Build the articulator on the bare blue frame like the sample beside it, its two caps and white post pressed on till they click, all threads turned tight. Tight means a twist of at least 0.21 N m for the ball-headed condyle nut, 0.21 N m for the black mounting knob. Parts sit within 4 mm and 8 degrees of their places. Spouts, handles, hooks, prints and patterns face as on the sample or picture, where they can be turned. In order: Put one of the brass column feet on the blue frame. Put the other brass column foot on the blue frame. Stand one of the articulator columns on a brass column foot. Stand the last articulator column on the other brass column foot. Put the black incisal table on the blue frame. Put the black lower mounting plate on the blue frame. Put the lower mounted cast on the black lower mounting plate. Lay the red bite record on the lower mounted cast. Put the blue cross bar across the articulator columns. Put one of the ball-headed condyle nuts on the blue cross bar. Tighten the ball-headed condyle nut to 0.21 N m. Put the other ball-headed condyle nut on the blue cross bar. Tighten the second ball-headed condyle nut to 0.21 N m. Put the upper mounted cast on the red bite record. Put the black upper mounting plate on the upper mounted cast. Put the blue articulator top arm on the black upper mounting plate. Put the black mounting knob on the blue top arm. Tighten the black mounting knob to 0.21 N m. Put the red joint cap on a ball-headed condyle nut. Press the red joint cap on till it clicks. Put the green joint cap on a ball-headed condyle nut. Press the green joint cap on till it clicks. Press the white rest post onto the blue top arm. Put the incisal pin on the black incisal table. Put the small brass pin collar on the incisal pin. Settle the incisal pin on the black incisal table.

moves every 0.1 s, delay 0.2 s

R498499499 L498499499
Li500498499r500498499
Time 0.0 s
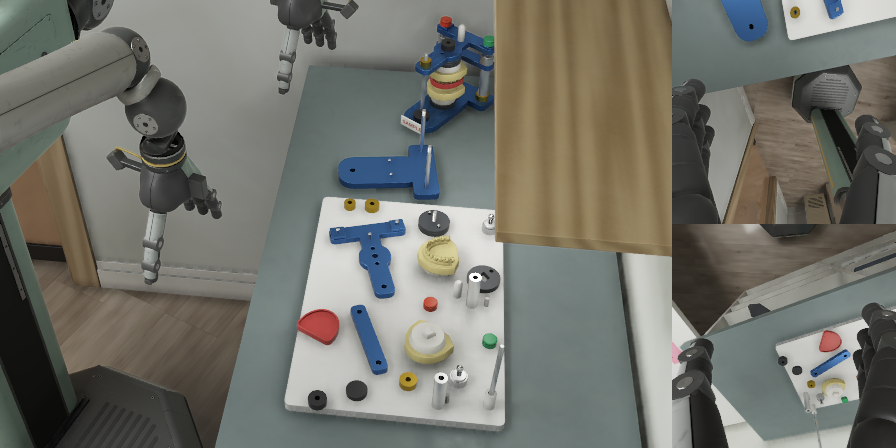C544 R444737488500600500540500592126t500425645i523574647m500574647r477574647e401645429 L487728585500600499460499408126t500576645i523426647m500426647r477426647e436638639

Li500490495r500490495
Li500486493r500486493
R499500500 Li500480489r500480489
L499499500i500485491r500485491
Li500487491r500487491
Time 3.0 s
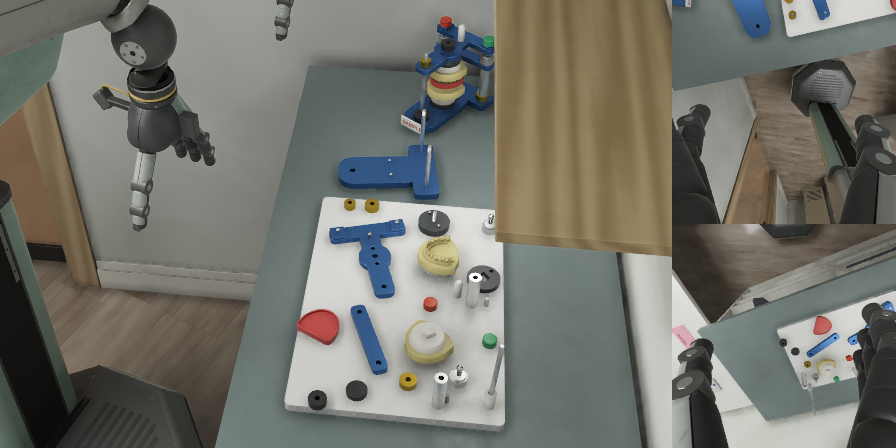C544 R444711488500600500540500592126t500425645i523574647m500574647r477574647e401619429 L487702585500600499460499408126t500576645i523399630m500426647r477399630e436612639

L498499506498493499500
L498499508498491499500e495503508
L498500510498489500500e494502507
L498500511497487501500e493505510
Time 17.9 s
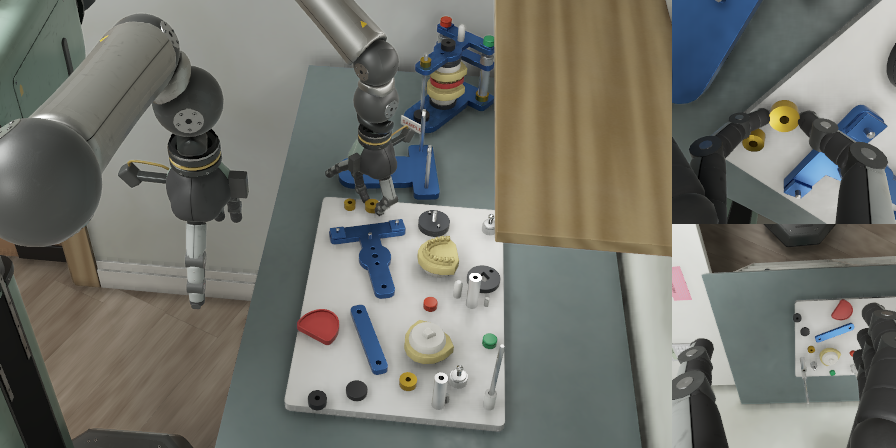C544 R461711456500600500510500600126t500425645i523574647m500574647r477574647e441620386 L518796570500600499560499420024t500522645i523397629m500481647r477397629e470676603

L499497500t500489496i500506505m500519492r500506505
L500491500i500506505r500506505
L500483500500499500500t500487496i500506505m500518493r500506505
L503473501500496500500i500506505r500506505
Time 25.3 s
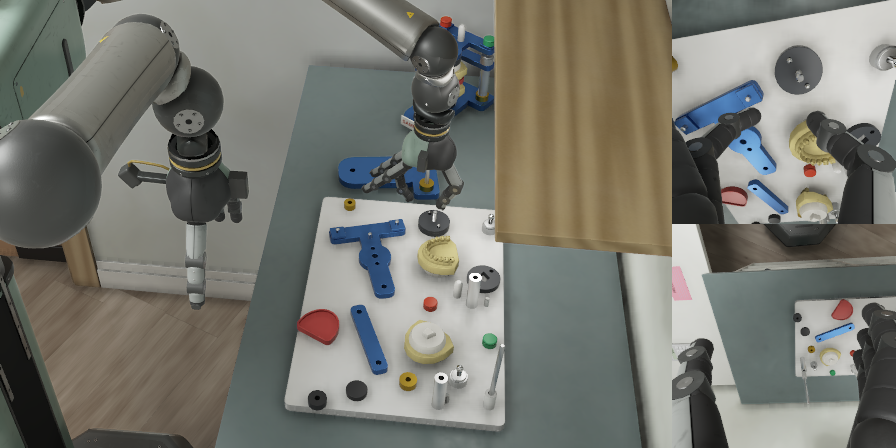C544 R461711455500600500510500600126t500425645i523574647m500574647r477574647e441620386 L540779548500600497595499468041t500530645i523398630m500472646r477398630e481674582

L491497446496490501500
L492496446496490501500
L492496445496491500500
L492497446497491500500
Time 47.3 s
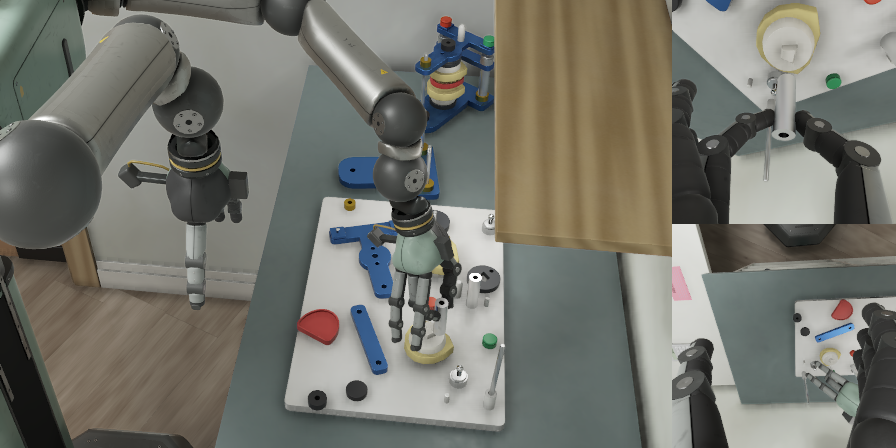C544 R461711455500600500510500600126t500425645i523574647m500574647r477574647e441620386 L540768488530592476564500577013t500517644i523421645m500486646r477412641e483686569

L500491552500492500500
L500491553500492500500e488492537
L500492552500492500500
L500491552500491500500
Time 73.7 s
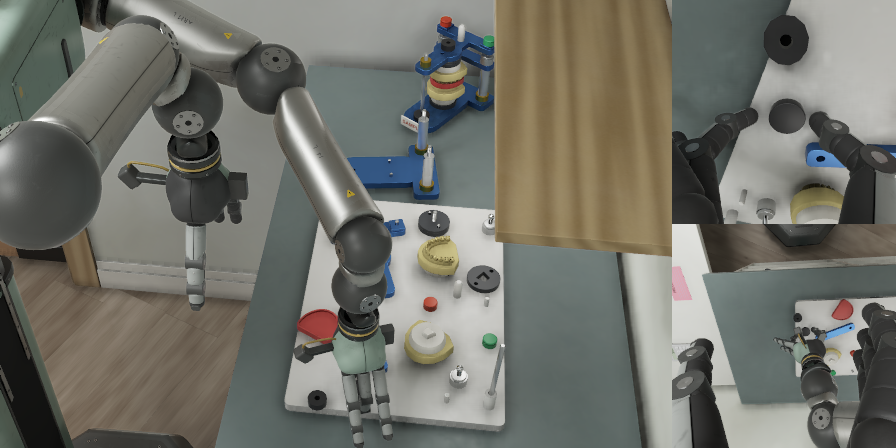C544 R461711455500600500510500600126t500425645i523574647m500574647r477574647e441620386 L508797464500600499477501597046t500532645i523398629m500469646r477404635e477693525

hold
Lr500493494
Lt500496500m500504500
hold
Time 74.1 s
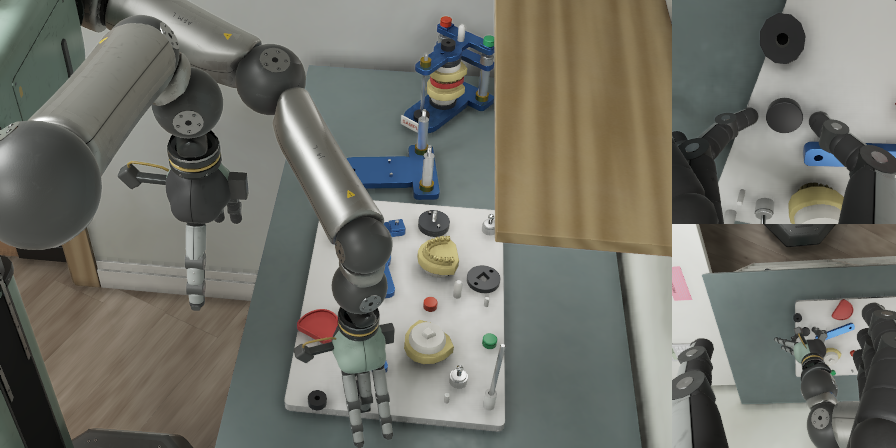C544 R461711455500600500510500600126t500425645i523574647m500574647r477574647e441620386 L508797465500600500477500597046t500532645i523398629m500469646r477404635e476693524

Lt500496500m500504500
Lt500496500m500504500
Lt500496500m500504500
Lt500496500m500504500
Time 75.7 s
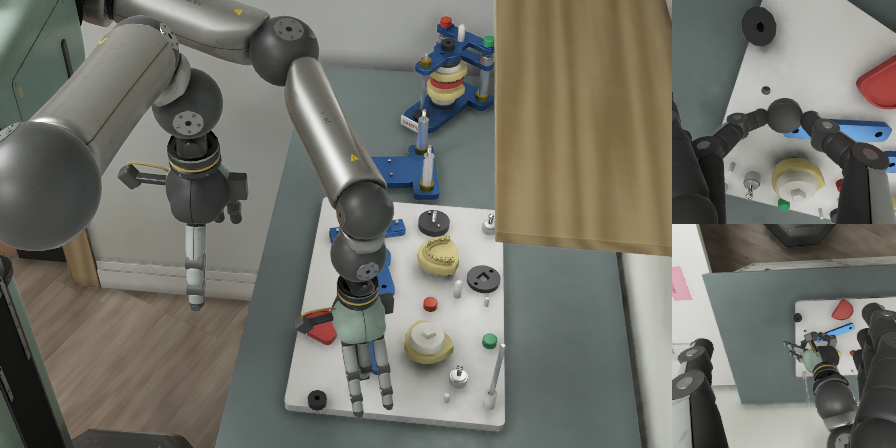C544 R461711455500600501510499600126t500425645i523574647m500574647r477574647e441620386 L508785476500600499473501596027t500524645i523408638m500479646r477410639e483688543

L498500555500493500500
L498500555501493501500
L498500554501492501500i500503502r500500499
L499501554500492500500
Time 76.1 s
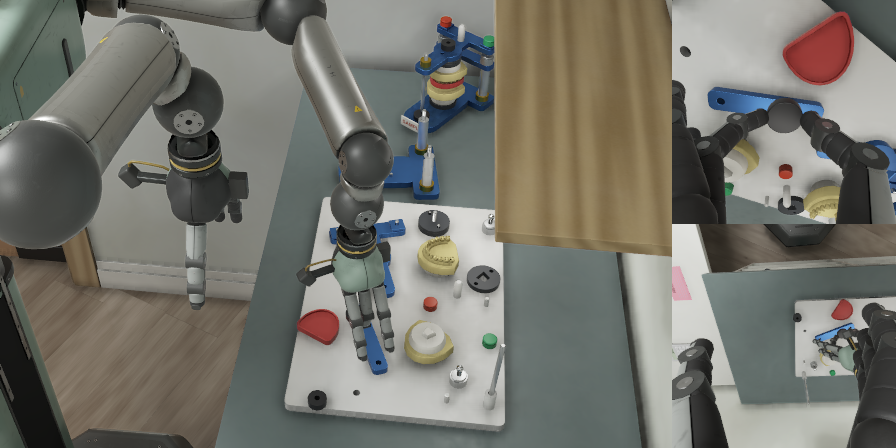C544 R461711455500600500510500600126t500425645i523574647m500574647r477574647e441620386 L508785500501600499464501593027t500524645i523414641m500479646r477415643e483687566

L499501554500492500500i500503501r500501500e488495544
L498500554500491500500i500501500r500504502
L498500554501491501500i500501500r500506503
L498500553501492501500i500503501
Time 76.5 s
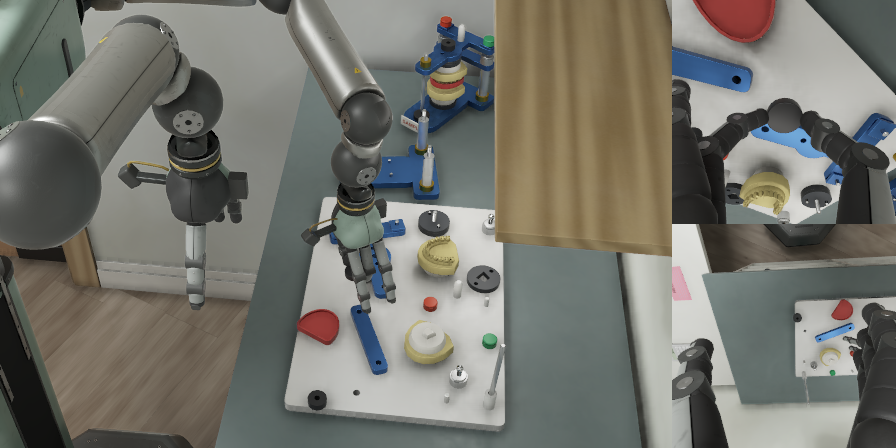C544 R461711455500600500510500600126t500425645i523574647m500574647r477574647e441620386 L509785524501600500452500588027t500524645i523417643m500479646r477416642e477685587

L499500553500492500500
L499500554500491500500i500504502
L499500554500492500500e479492531
L499500554501493500500
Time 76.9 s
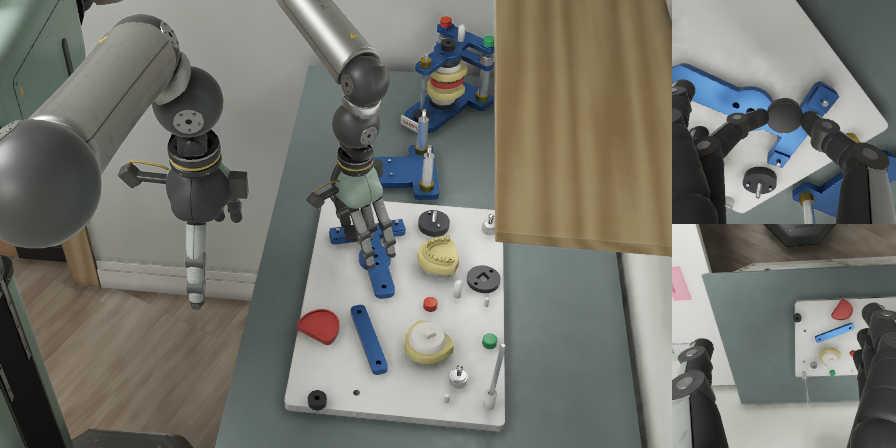C544 R461711455500600500510500600126t500425645i523574647m500574647r477574647e441620386 L509786547500600500441500581027t500524645i523420644m500479646r477422645e468684604

L499500554501492500500
L498500552500492500500
L499500554500493500500
L499500551500494500500
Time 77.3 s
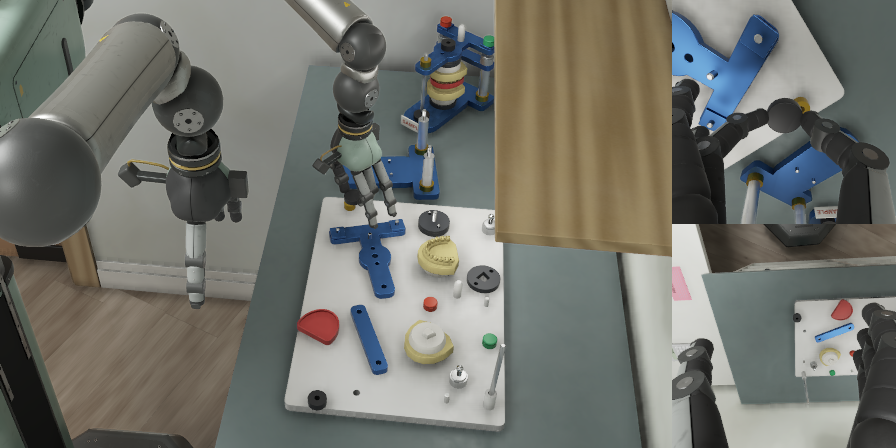C544 R461711456500600500510500600126t500425645i523574647m500574647r477574647e441620386 L509786571500600501432499573027t500524645i523422645m500479646r477422645e458681616

L499501544501495499500
L499504537501496499500
L499508524e498499502
L499510512500499500500
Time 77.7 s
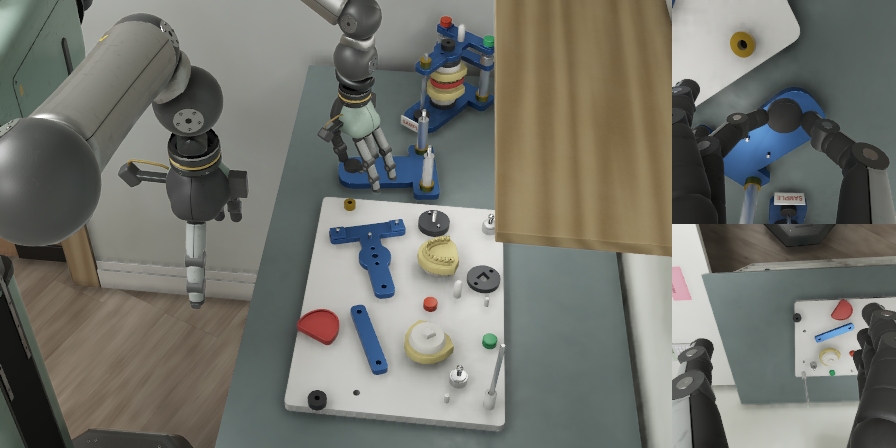C544 R461711456500600500510500600126t500425645i523574647m500574647r477574647e441620386 L509787593500600501426499567027t500524645i523422645m500479646r477422645e451680622

L499506504
hold
hold
hold
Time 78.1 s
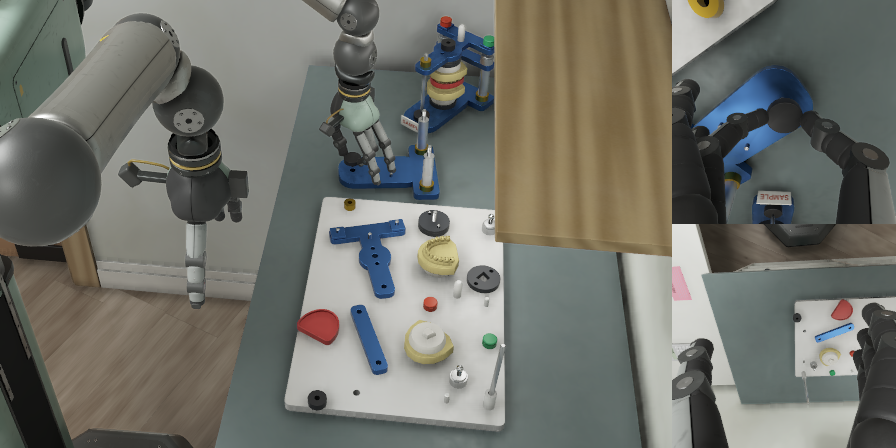C544 R461711456500600500510500600126t500425645i523574647m500574647r477574647e441620386 L510791598500600501425499566027t500524645i523422645m500479646r477422645e451681622

hold
hold
L500499497
hold
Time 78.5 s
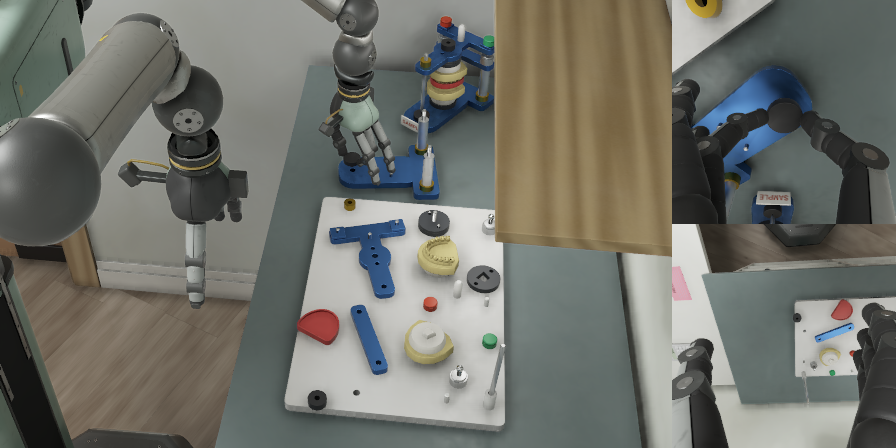C544 R461711456500600500510500600126t500425645i523574647m500574647r477574647e441620386 L509791598500600501425499566027t500524645i523422645m500479646r477422645e451680622

L499498498
hold
hold
L499501499
L499503499501500501500
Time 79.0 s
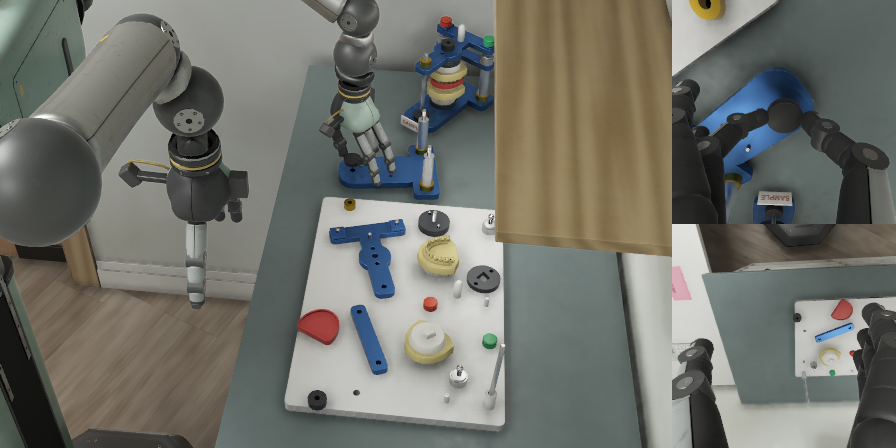C544 R461711456500600500510500600126t500425645i523574647m500574647r477574647e441620386 L510791597500600501425499566027t500524645i523422645m500479646r477422645e451681622

L499504499
L499503498
L498502499
L498502500
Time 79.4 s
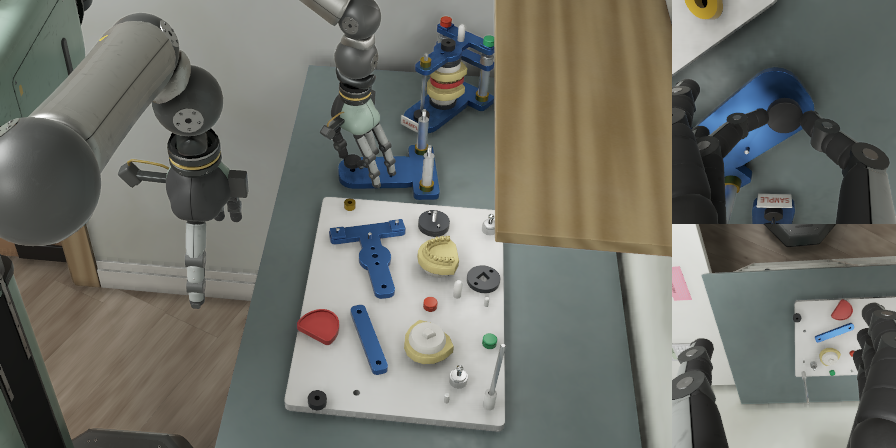C544 R461711456500600500510500600126t500425645i523574647m500574647r477574647e441620386 L510792597499600502425498566027t500524645i523422645m500479646r477422645e452682621

L499502500
hold
L499500499
hold
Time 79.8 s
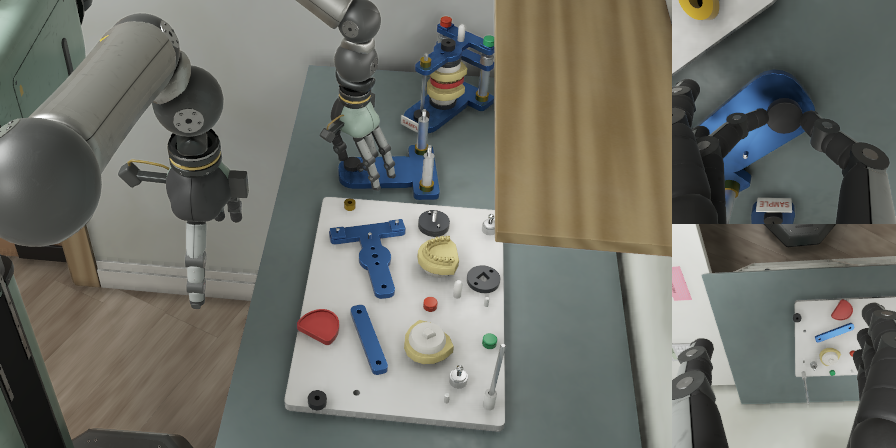C544 R461711456500600500510500600126t500425645i523574647m500574647r477574647e441620386 L510794597499600502425498566027t500524645i523422645m500479646r477422645e452682621

hold
hold
L499501499501500500500
L499503499
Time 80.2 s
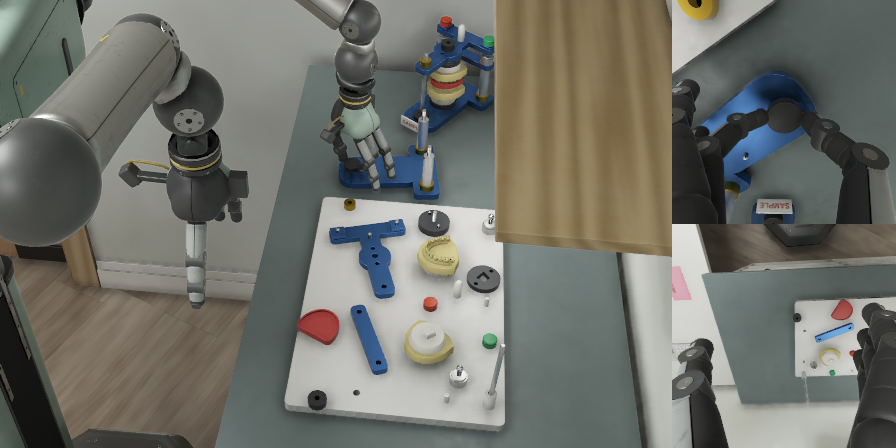C544 R461711456500600500510500600126t500425645i523574647m500574647r477574647e441620386 L510794597499600502425498566027t500524645i523422645m500479646r477422645e452682621

L499504499501500500500
L499503499501500500500
hold
L499500499
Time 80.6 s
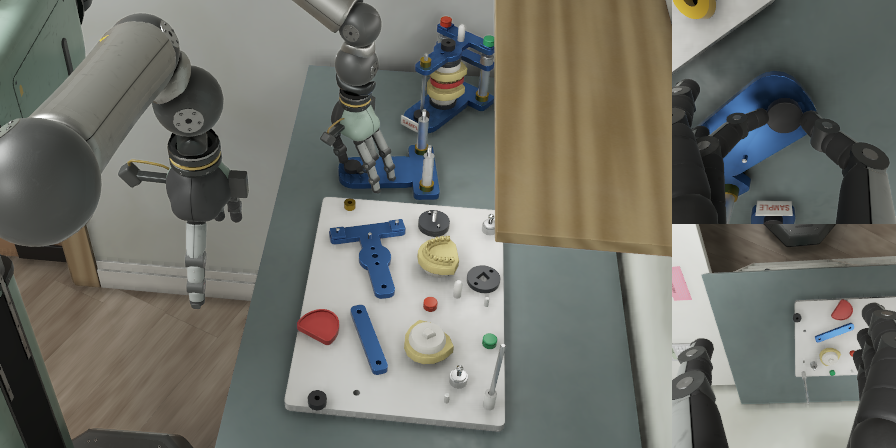C544 R461711456500600500510500600126t500425645i523574647m500574647r477574647e441620386 L510796597499600503425497566027t500524645i523422645m500479646r477422645e453683620

hold
hold
L499499499t500491497m500511497
Lt500497499m500504499
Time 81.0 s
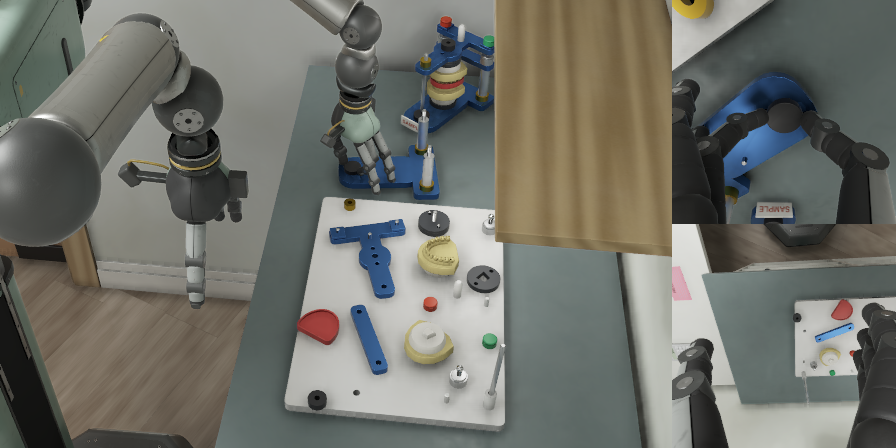C544 R461711456500600500510500600126t500425645i523574647m500574647r477574647e441620386 L510796597499600503425497566031t500525645i523422645m500477646r477422645e453683620

Lt500501500m500499500
hold
L499499499t500501500
Lt500501500m500499500
Lt500503500m500497500
Lt500507500i500492496m500492500r500492496
Lt500511500i500486492m500487500r500486492
Lt500512500i500482488m500482500r500482488
Lt500512500i500487491m500480500r500487491
L499499499t500510500i500489492m500480499r500490493
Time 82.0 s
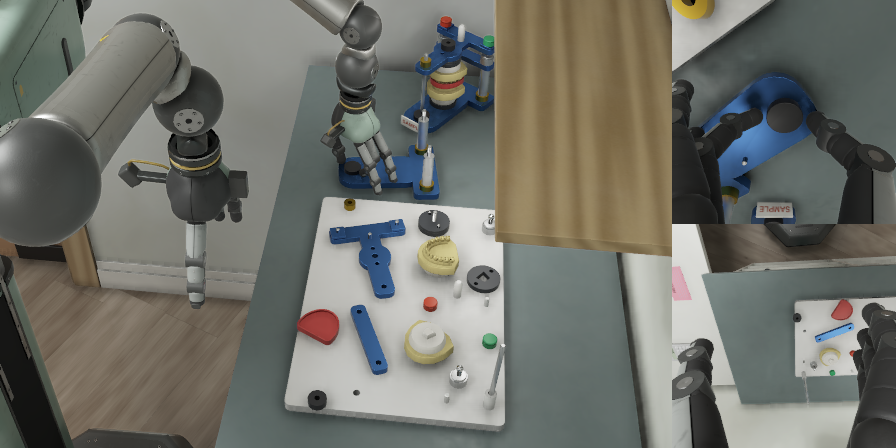C544 R461711456500600500510500600126t500425645i523574647m500574647r477574647e441620386 L510796597499600503425497566046t500533645i523413640m500469646r477412640e453683620

L499499499m500485499r500494496
L499494499i500495496m500490499r500496496
L499486498m500503501r500498498
L504478492501503499500m500509501r500498498
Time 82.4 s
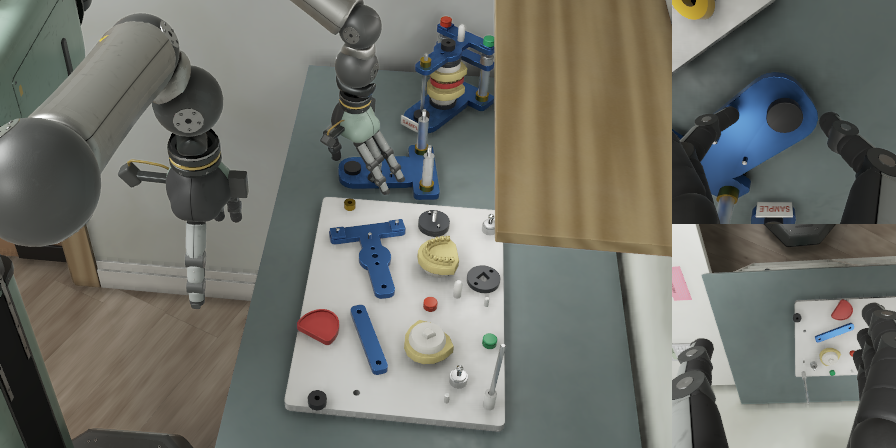C544 R461711456500600500510500600126t500425645i523574647m500574647r477574647e441620386 L510796597499600503425497566077t500543645i523399631m500448645r477399631e453683620

L510475485501507499500r500496496
L518478474501511499500m500506501r500496496
L525483464502515498500
L529489458502519497500r500497498
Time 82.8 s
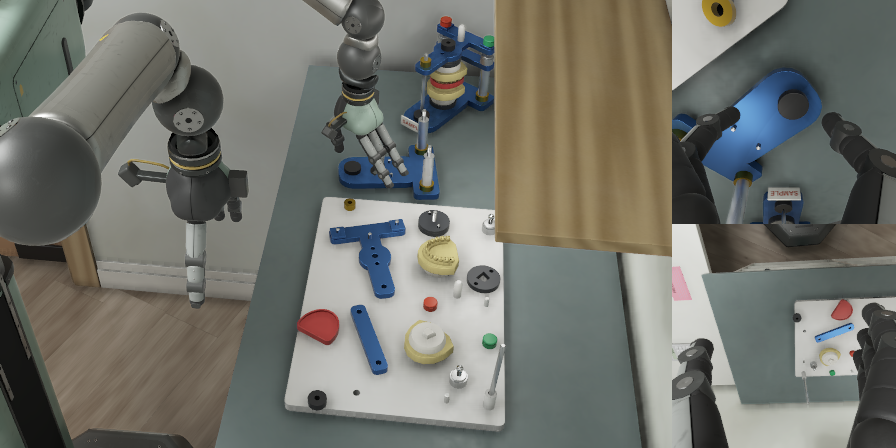C544 R461711456500600500510500600126t500425645i523574647m500574647r477574647e441620386 L513787593500600504430497571072t500544645i523398629m500455646r477400631e456680618

L531492457501521497500
L530493458501522496500e527496469
L530493458501522495500
L530492457501523495500
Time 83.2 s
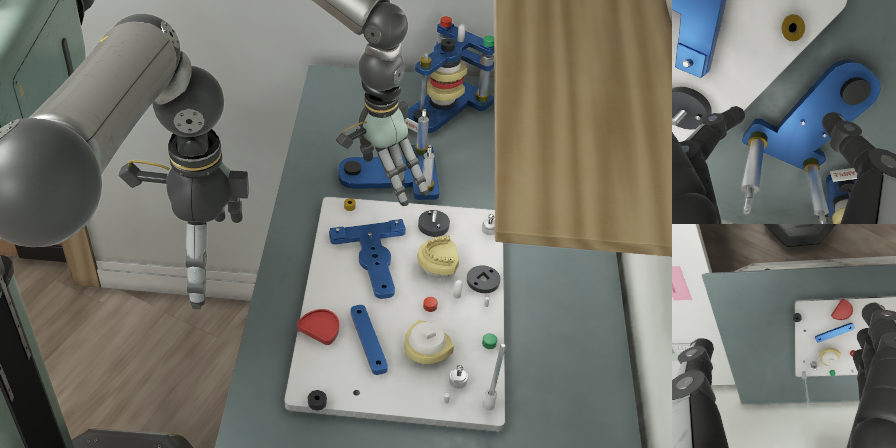C544 R461711455500600500510500600126t500425645i523574647m500574647r477574647e441620386 L526783575506600505453498588070t500545645i523398629m500457647r477398630e467679606

L529493457500524496500
L531493457500525495500
L531494458500524495500
L530494459499522496500
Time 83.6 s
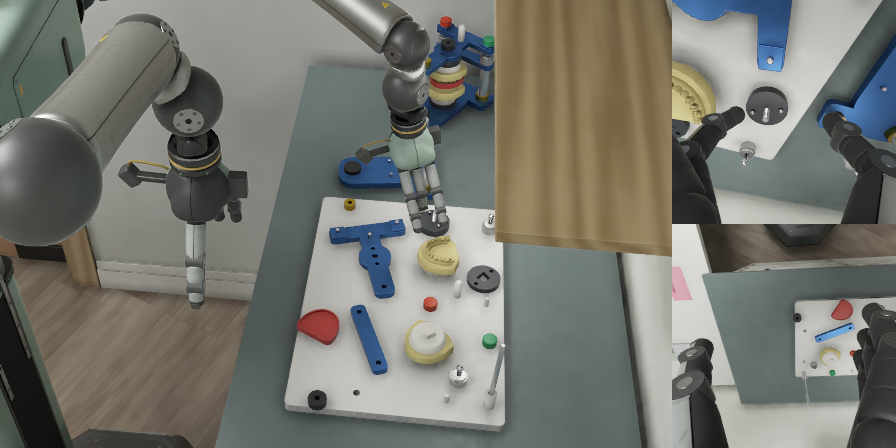C544 R461711456500600500510500600126t500425645i523574647m500574647r477574647e441620386 L540780556514599502487500599070t500545645i523398629m500457647r477397629e476678592

L530494458498522496500
L530498458498521496500
L529504460498519496500
L523512468499514497500
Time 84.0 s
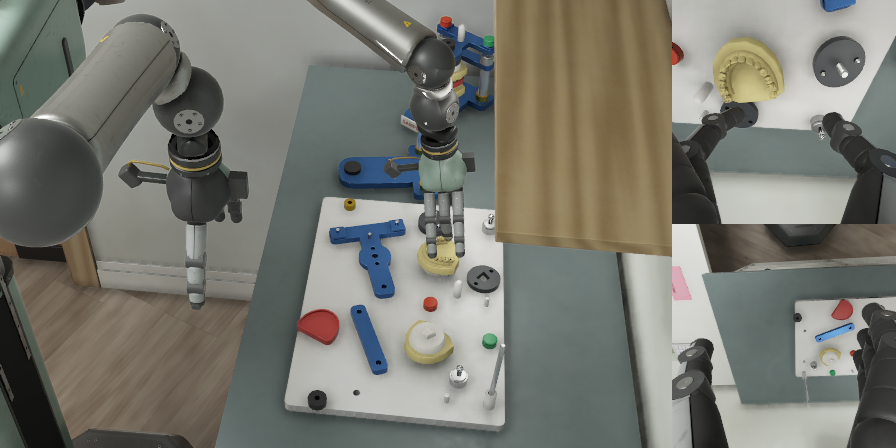C544 R461711455500600500510500600126t500425645i523574647m500574647r477574647e441620386 L553778537519598495522501598070t500545645i523398629m500457647r477397629e482678576

L516520477499510497500
L508522487499507498500
L502518496
L499510500500501499500
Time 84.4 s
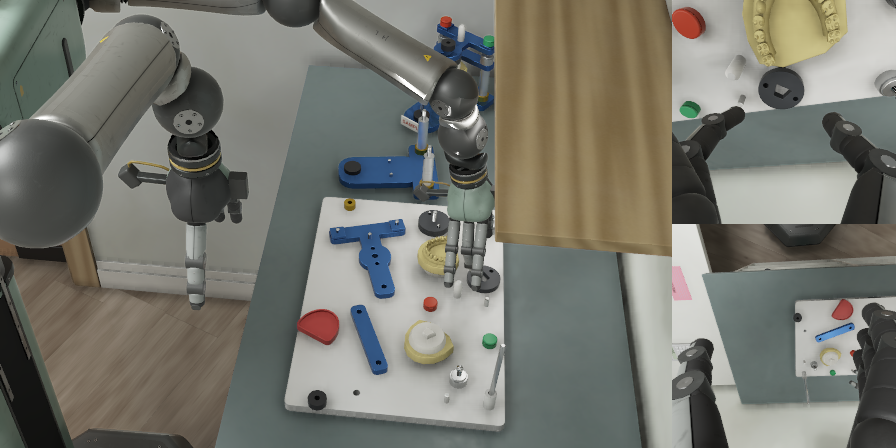C544 R461711455500600500510500600126t500425645i523574647m500574647r477574647e441620386 L563785524521597489541501591070t500545645i523398629m500457647r477397629e484685559

hold
hold
hold
hold
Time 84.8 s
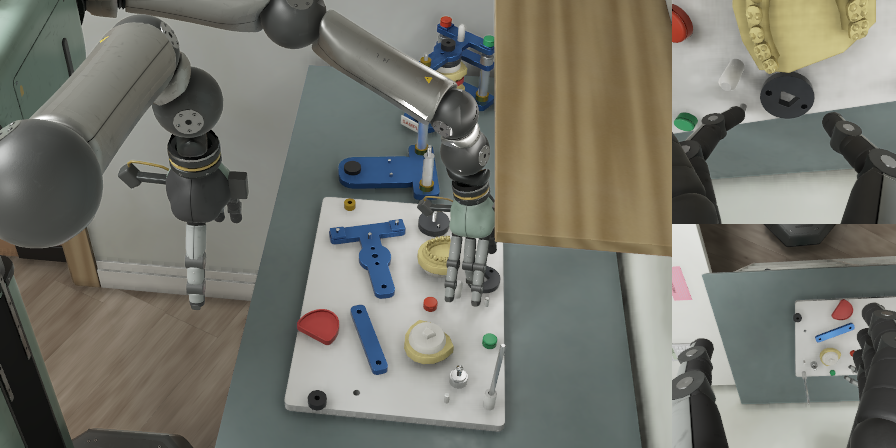C544 R461711455500600500510500600126t500425645i523574647m500574647r477574647e441620386 L563789523522597489542501591070t500545645i523398629m500457647r477397629e484687557

hold
hold
L497499502
hold
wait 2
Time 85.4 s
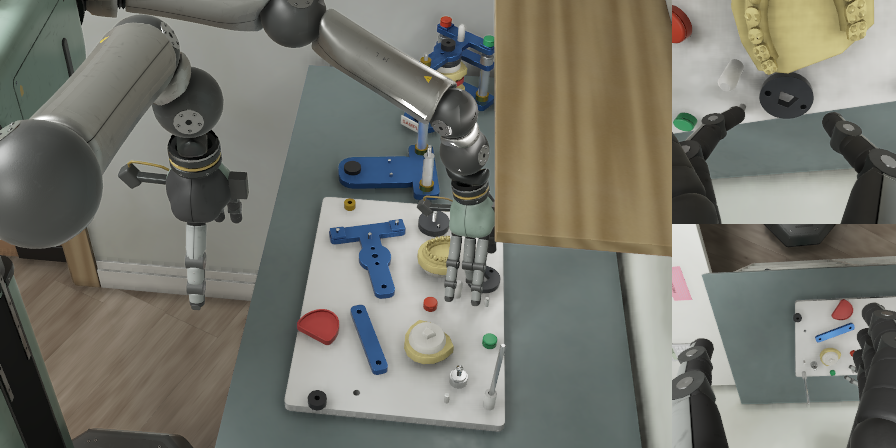C544 R461711455500600500510500600126t500425645i523574647m500574647r477574647e441620386 L563789524522597489542501591070t500545645i523398629m500457647r477397629e484687557

L499503499
L501508499500500499500
L501512499
L499512500
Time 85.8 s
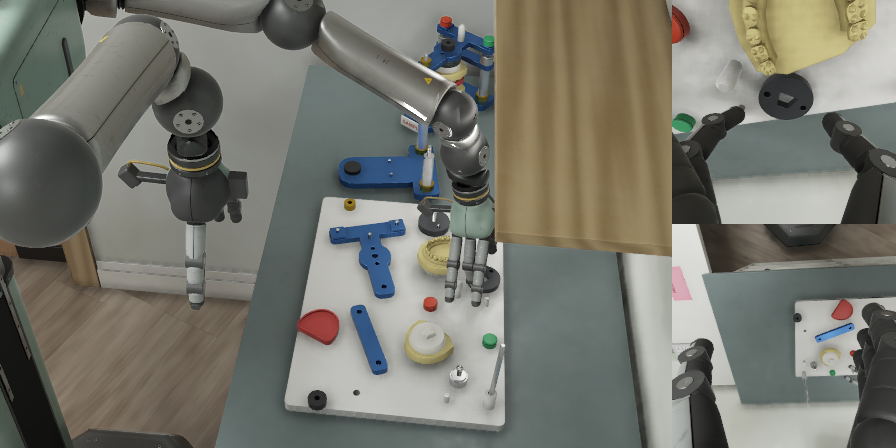C544 R461711455500600500510500600126t500425645i523574647m500574647r477574647e441620386 L564791524522597489542501591070t500545645i523398629m500457647r477397629e483689555

L498510500e497509486
L498507501e498507489
Le498506491
hold
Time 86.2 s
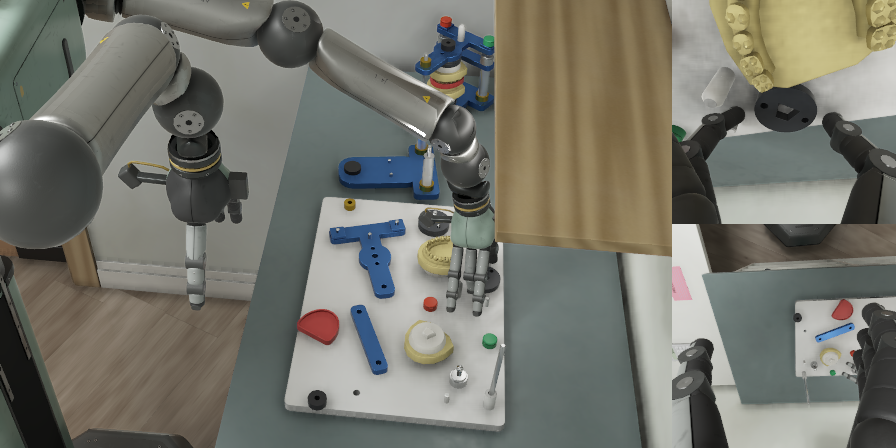C544 R461711455500600500510500600126t500425645i523574647m500574647r477574647e441620386 L565796523522597489542501591070t500545645i523398629m500457647r477397629e482692550

L497499501
hold
Lt500498500m500502500
L497499501t500495500m500505500
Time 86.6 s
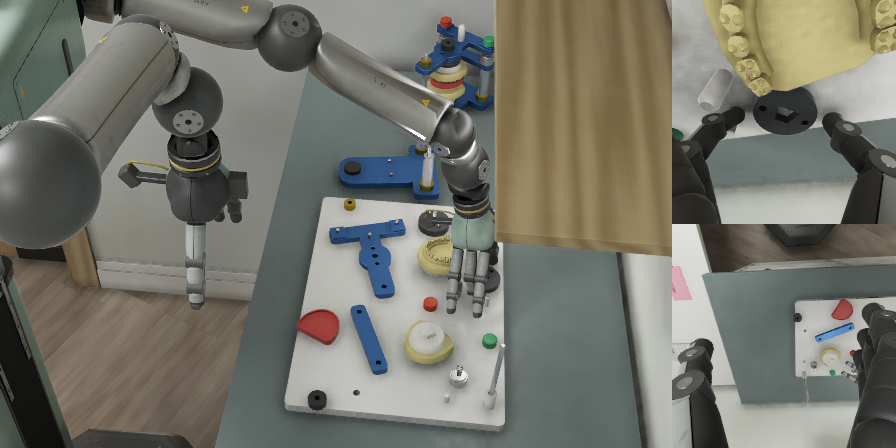C544 R461711455500600500510500600126t500425645i523574647m500574647r477574647e440620386 L565797523522597489542501591070t500544645i523398629m500457647r477397629e482693549

L496499501501499500500
Lt500495500m500505500
L497499501500500500500t500495500m500505500
Lt500495500m500505500
Lt500495500m500505500
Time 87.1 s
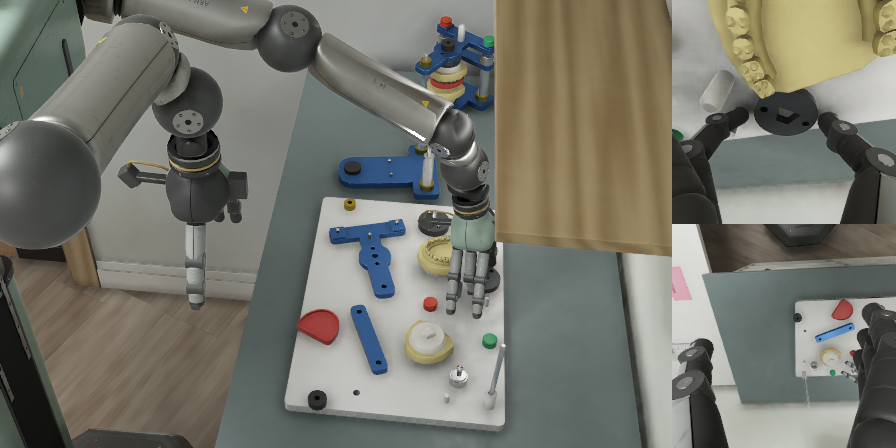C544 R461711455500600500510500600126t500425645i523574647m500574647r477574647e441620386 L564797523522597489542500591060t500539645i523398629m500462647r477397629e482693549

Lt500495500m500505500
Lt500499500m500501500
Lt500496499i500502501m500508499r500502502
Lt500491498i500505504m500515497r500506505
Lt500488498i500506505m500520496
L497498501i500506505r500506505
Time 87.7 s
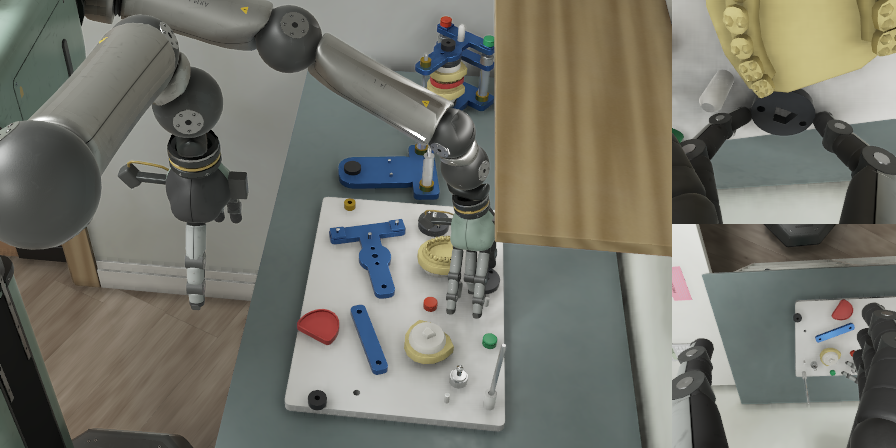C544 R461711455500600500510500600126t500425645i523574647m500574647r477574647e441620386 L564797523522597489542501591054t500536645i523399630m500464647r477398630e482693549

L496492501t500487498i500506505m500519496r500506505
L495484502500501500500i500507505r500507505
L492473505500504500500i500507504r500507505
L489466509500507500500i500507504r500506504
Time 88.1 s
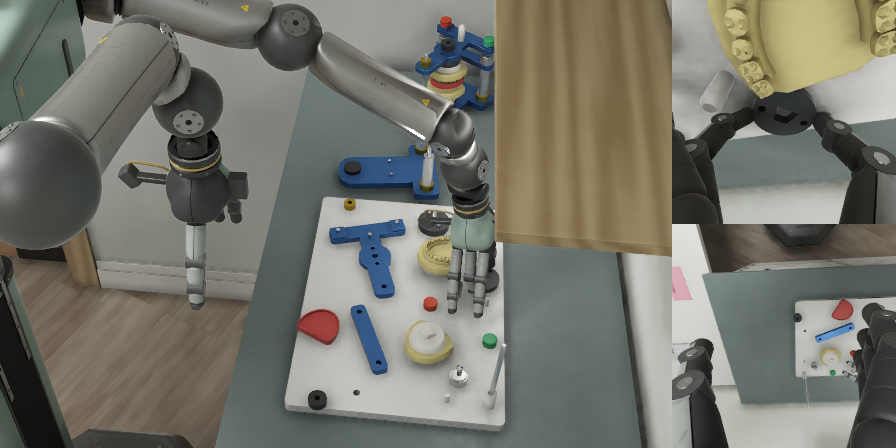C544 R461711455500600500510500600126t500425645i523574647m500574647r477574647e441620386 L564795523522597489542500591052t500535645i523406636m500466646r477405636e483690553

L485461518499511500500i500507504m500519496r500506503
L482461527499514499500i500507504
L480466536499519499500i500507504r500504502
L477474542500524499500i500506503r500506503
